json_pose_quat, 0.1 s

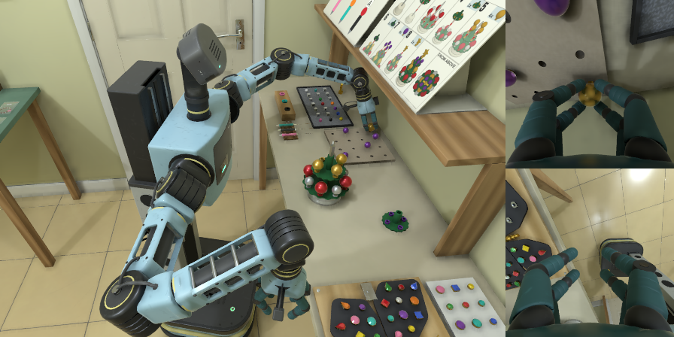R 337 -420 938, 0 0 -100, -100 1 0, 32, tips 19 -24 131, 19 24 131, -19 23 131, -19 -24 131. L 621 472 823, 39 0 -92, -1 100 0, 11, tips 19 14 130, 19 -13 130, -19 -13 130, -19 14 131. Base. Camera 340 -765 1601, -13 74 -65, 99 17 0
{"right": {"position": [0.337, -0.420, 0.938], "rotation": [0.003, 0.702, -0.712, 0.000], "gripper": 0.032, "thumb": [0.019, -0.024, 0.131], "index": [0.019, 0.024, 0.131], "middle": [-0.019, 0.023, 0.131], "ring": [-0.019, -0.024, 0.131]}, "left": {"position": [0.621, 0.472, 0.823], "rotation": [0.200, -0.004, 0.980, 0.000], "gripper": 0.011, "thumb": [0.019, 0.014, 0.130], "index": [0.019, -0.013, 0.130], "middle": [-0.019, -0.013, 0.130], "ring": [-0.019, 0.014, 0.131]}, "base": [0.000, 0.000, 0.000]}

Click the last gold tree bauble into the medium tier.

{"right": {"gripper": 0.031, "thumb": [0.018, -0.023, 0.131], "ring": [-0.019, -0.023, 0.131]}, "left": {"position": [0.620, 0.470, 0.840], "rotation": [0.201, -0.002, 0.979, 0.000], "gripper": 0.000, "thumb": [0.018, 0.007, 0.128], "index": [0.019, -0.002, 0.126], "middle": [-0.019, -0.002, 0.126], "ring": [-0.019, 0.001, 0.125]}}
